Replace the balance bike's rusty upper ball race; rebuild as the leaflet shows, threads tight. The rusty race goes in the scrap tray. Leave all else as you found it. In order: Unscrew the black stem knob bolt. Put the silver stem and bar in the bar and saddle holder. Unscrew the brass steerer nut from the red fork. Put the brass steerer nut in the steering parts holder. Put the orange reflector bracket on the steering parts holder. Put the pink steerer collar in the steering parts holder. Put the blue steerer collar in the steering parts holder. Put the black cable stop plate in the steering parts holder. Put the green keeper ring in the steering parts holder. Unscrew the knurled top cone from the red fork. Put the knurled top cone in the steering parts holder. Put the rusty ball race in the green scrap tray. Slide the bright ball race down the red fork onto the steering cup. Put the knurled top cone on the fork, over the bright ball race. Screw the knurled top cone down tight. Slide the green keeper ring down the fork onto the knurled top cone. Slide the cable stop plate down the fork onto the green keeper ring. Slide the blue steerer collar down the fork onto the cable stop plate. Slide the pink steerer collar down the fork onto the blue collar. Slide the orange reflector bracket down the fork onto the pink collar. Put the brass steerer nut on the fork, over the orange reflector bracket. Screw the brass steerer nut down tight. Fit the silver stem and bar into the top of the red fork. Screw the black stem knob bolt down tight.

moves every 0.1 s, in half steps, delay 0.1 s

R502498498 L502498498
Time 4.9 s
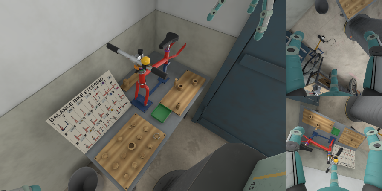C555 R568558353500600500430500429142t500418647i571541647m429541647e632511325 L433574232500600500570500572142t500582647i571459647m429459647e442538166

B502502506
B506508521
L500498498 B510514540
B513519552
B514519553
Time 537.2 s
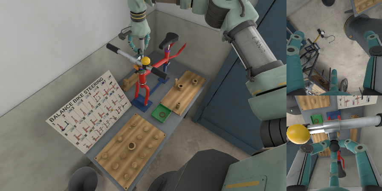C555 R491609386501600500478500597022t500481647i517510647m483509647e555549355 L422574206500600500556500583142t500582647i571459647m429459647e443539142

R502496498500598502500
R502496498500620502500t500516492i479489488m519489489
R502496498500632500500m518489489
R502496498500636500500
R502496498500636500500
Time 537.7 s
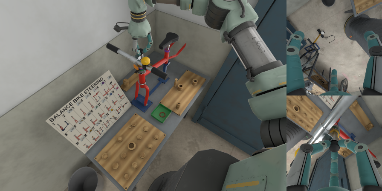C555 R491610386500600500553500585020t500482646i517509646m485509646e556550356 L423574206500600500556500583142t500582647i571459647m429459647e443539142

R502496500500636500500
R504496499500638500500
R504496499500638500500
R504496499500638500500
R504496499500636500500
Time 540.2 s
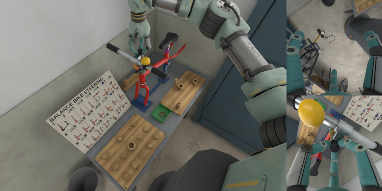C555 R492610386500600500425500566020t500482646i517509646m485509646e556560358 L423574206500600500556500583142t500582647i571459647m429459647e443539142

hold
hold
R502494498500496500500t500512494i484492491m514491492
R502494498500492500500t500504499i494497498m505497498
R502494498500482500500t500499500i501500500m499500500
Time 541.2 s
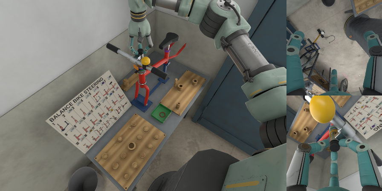C555 R492609386500600500407500537028t500478646i520510646m482511646e556559358 L423574206500600500556500583142t500582647i571459647m429459647e443539142

R502498498500370500500
R504498497500366500500
R504498497500364502500
R503498496500364502500m499500500
R504498497500364500500
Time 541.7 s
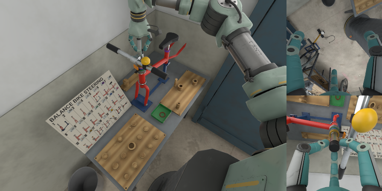C555 R491610386500600500417500444029t500478646i520511646m481511646e556557357 L422574206500600500556500583142t500582647i571459647m429459647e443539142

R502496498500364500500
R502496498500364500500
R502498498500364500500
R502498498500366500500
R504498497500366500500
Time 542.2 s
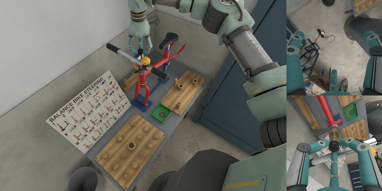C555 R491610386500600500504500400030t500478646i520511646m480511646e556555357 L422574206500600500556500583142t500582647i571459647m429459647e443539142

R504496497500366502500
R504498499500364502500
R502496500500364502500
R502498500500364500500
R502496498500364500500
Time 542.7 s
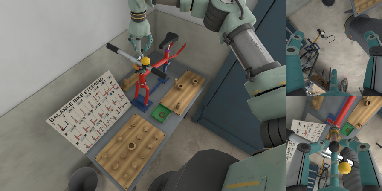C555 R491610386500600500587500450030t500478646i520511646m480511646e556553356 L423574206500600500556500583142t500582647i571459647m429459647e443539142

R503498496500364500500
R504498497500364500500
R502498498500364502500
R502496498500366502500
R502496498500372502500t500503500i497499500m502499500
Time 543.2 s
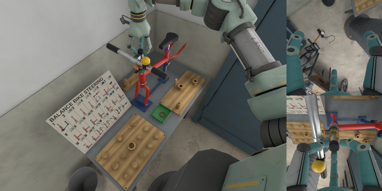C555 R491610386500600500588500547030t500478646i520511646m480511646e556551356 L422574206500600500556500583142t500582647i571459647m429459647e443539142

R504498497500404500500t500504500i496498500m503498500
R504498497500444500500
R502498498500482500500t500504500i496498500m503498500
R502498498500506500500t500499500i501500500m503498500
R504498499500538500500t500503499i495497498m504498499
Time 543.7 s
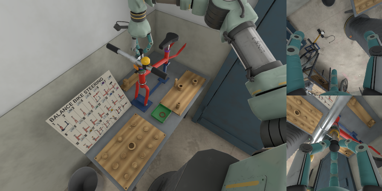C555 R491610386500600500552500585024t500481647i518511647m482510646e556550356 L422574206500600500556500583142t500582647i571459647m429459647e443539142

R504498499500566500500t500509496i488492494m512494494
R504498497500594500500t500512494i485491492m513492492
R502498498500610500500i486493493m512492493
R502498498500620500500t500511495
R502496498500624500500
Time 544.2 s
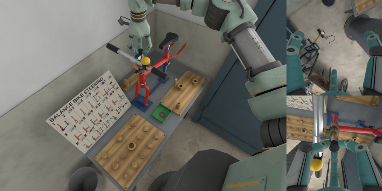C555 R491610386500600500590500543021t500482646i517509646m484510646e556551356 L422574206500600500556500583142t500582647i571459647m429459647e443539142

R504496497500624500500
R504496497500624500500
R504496497500624500500
R504496497500624500500
R504496497500624500500
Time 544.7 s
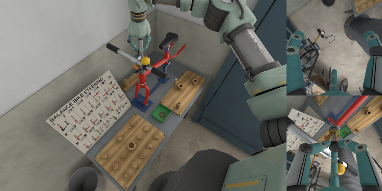C555 R491610386500600500589500454021t500481646i516509646m484510646e556552356 L422574206500600500556500583142t500582647i571459647m429459647e443539142

R504496497500624500500
R504496499500624500500m511491493
R504496497500624500500
R504496497500624500500
R504496497500620500500
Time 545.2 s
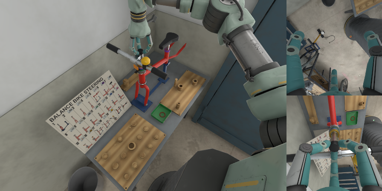C555 R491610386500600500516500401021t500481646i516509646m484509646e557554357 L422574206500600500556500583142t500582647i571459647m429459647e443539142

R504496497500594500500
R504496497500564500500
R504496497500532500500
R504496497500514500500
hold
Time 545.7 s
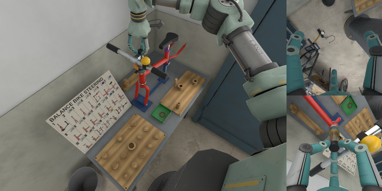C555 R491610386500600500462500407021t500481646i516510646m484509646e557555357 L422574206500600500556500583142t500582647i571459647m429459647e443539142

hold
hold
R504496497500512500500t500516492i481489488m519487488
R504496497500526500500t500521489i475485483m524484483
R504496497500536500500t500523487i473484481m526483481
R504496497500538500500t500521489i475485483m524484483
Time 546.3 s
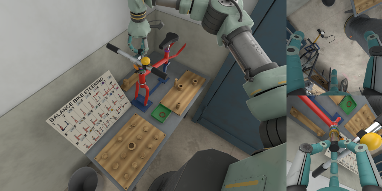C555 R491610386500600500453500412020t500482646i515509646m484509646e556556357 L422574206500600500556500583142t500582647i571459647m429459647e443539142

R504496497500538500500
R504496497500538500500
R504496497500540500500
R504496497500540500500
R504496497500540500500
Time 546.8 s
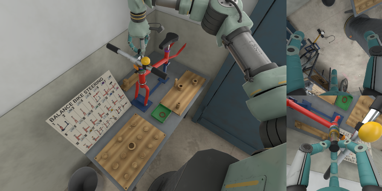C555 R491610386500600500430500429020t500482646i515509646m484509645e556556357 L422574206500600500556500583142t500582647i571459647m429459647e443539142

R504496497500538500500
R504496497500538502500
R504496497500538502500
R504496497500538500500
R504496497500538500500
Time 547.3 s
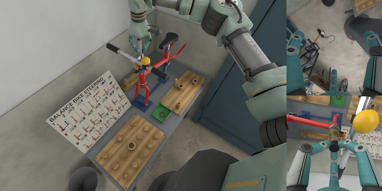C555 R491610386500600500412500452020t500482646i515510646m484509645e557557358 L422574206500600500556500583142t500582647i571459647m429459647e443539142

R502496498500538500500t500522488i475483482m526483481
R504496497500538500500t500521488i476484483m525484482
R504496497500538500500t500520489m524484483
R504496497500538500500
R504496497500540500500t500522488i474484482m526483481
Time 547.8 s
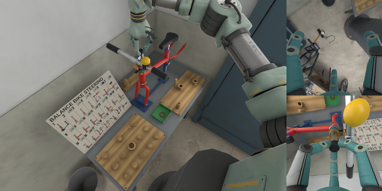C555 R491610386500600500402500479020t500482646i515509646m484509645e556558358 L422574206500600500556500583142t500582647i571459647m429459647e443539142

R504496497500540500500t500521489i476485484m524484483
R504496497500538500500
R504494497500538500500t500523487i473482480m527482479
R504496497500538500500t500520489i476484484m524484483
R504496497500538500500
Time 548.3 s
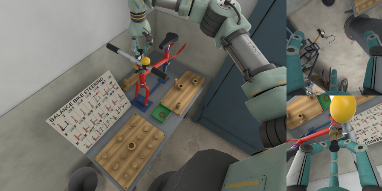C555 R491610386500600500400501508020t500482646i515509646m484509645e556559358 L422574206500600500556500583142t500582647i571459647m429459647e443539142

R504494497500538502500
R504496497500538502500
R504496497500540500500
R504496497500538500500
R504496497500538500500t500522487i474483481m526483481
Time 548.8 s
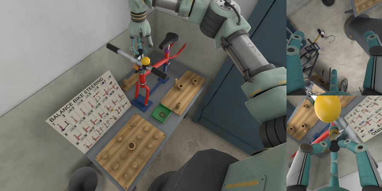C555 R491610386500600500407500537020t500482646i516509646m484509645e556560358 L423574206500600500556500583142t500582647i571459647m429459647e443539142

R504494497500538500500t500525486i471482478m529481478
R504494497500538500500t500520489i476484483m524484483
R504494497500536500500e491494495
R504494497500526500500
hold
